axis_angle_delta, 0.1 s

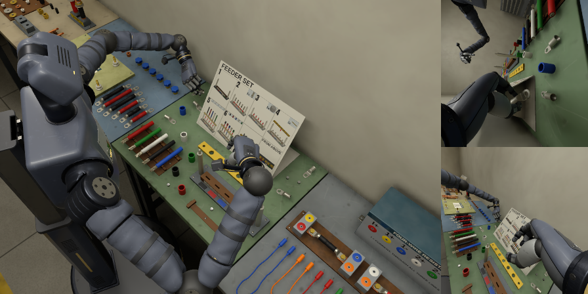R 455 -156 1143, -20 49 -85, 50 80 34, 16, tips 15 25 124, 16 68 125, 6 44 74, -10 40 66, -22 39 60. L 530 364 896, 48 -44 -76, 50 85 -17, 4, tips 16 -33 124, 16 -61 125, 7 -44 64, -10 -41 57, -22 -41 51. Base. Camera 204 -744 2027, 21 56 -80, 93 -36 0

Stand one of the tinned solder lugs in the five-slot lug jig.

right position: 1.8 5.4 -2.0; rotation: 0.40 -0.15 0.90 15.0; gripper: 1.6; thumb: 0.0 0.0 0.0; index: 0.0 0.0 0.0; middle: 0.0 0.0 0.0; ring: 0.0 0.0 -0.1; little: 0.0 0.0 0.0
left position: -3.2 -4.2 2.0; rotation: -0.71 -0.31 -0.63 15.9; gripper: 0.0; thumb: 0.0 -0.8 -0.3; index: 0.1 0.8 -0.2; middle: 0.0 0.0 -0.1; ring: 0.0 0.0 0.0; little: 0.0 -0.1 -0.1
base: 0.0 0.0 0.0
